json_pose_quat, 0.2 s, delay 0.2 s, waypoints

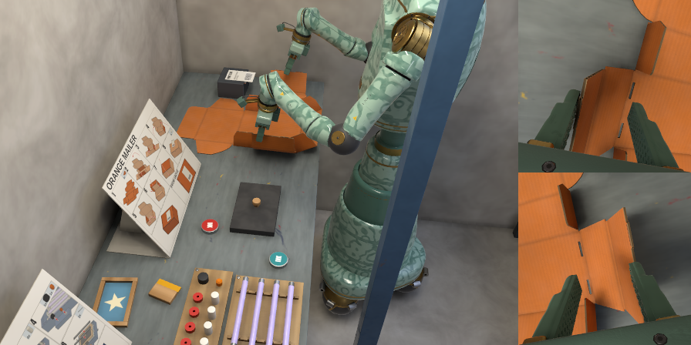R 412 -210 974, 31 7 -95, 0 -100 -8, 50. L 458 155 932, 17 -13 -98, -1 -99 13, 50. Base. Camera 251 1500 1968, 12 -74 -67, -99 -16 1
{"right": {"position": [0.412, -0.210, 0.974], "rotation": [0.037, -0.987, 0.007, -0.155], "gripper": 0.050}, "left": {"position": [0.458, 0.155, 0.932], "rotation": [0.066, 0.994, 0.003, 0.088], "gripper": 0.050}, "base": [0.000, 0.000, 0.000]}

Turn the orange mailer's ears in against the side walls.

{"right": {"position": [0.413, -0.188, 0.989], "rotation": [0.013, -0.978, 0.006, -0.207]}, "left": {"position": [0.499, 0.150, 0.927], "rotation": [0.066, 0.994, 0.003, 0.090]}}
